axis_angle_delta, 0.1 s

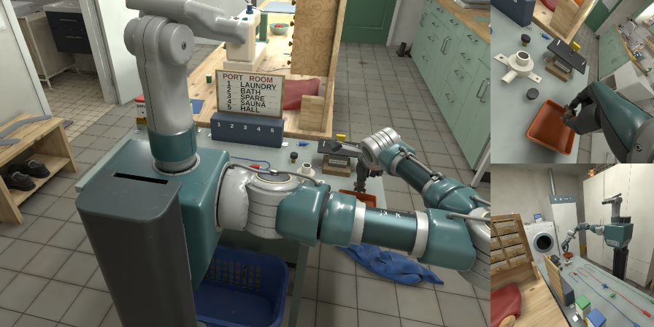R 421 -377 955, 1 0 -100, 100 -9 1, 4, tips 16 32 124, 17 57 126, 6 45 63, -10 43 55, -22 42 51. Base. Camera -380 -223 1558, 80 18 -58, 22 -97 0

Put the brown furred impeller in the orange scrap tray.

position: -1.5 -0.4 -1.4; rotation: 0.02 0.00 1.00 4.6; gripper: 0.0; thumb: 0.3 1.4 -0.4; index: 0.2 -1.5 -0.6; middle: 0.0 0.0 0.0; ring: 0.0 0.0 0.0; little: 0.1 0.0 0.0
